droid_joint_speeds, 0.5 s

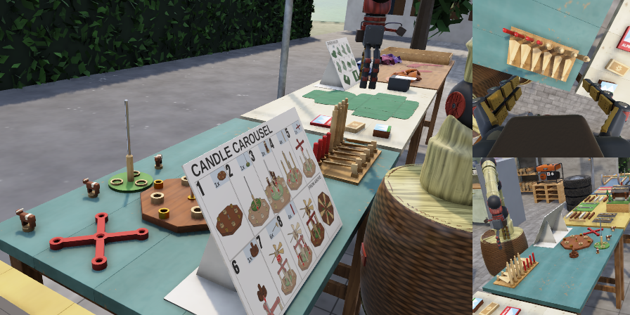R joints 72 -1 29 95 0 57 -72, 187 -482 251, 0 0 -100, -1 -100 0, 132. Torso joints 226. Base. Camera 391 837 500, 13 -92 -38, -99 -16 5

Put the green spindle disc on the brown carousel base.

[-0.22, -0.40, 0.02, 0.38, -0.01, 0.00, 0.32, 0.32, 0.000, 0.000, 0.000, 0.000]
